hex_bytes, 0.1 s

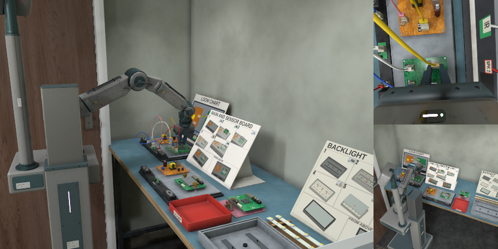R -29 558 1923, -15 93 32, 91 0 42, 19. Base. Camera 1431, 0 23 97, 100 0 0

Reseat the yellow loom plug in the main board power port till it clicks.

8128017D0800800800FFF800800800
